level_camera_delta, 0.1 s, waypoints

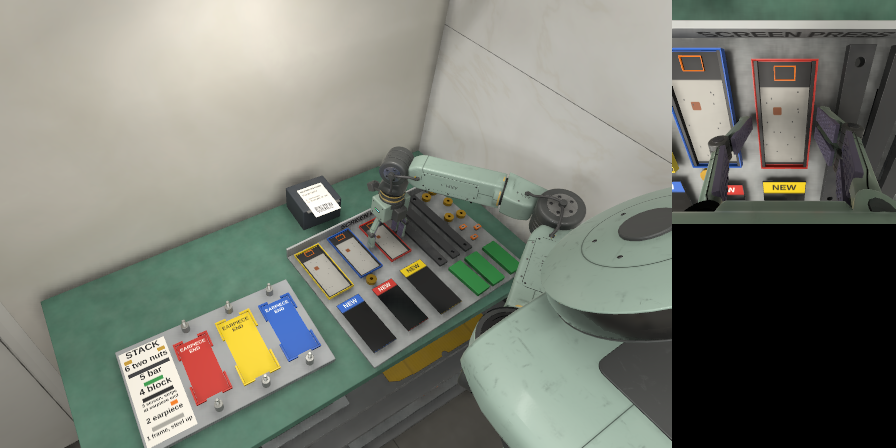R 173 987 881, 0 100 0, 82 0 57, 79. Base. Camera 1021, 3 73 68, 100 -4 0

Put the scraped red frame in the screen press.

R500499500500500500486 B500500500
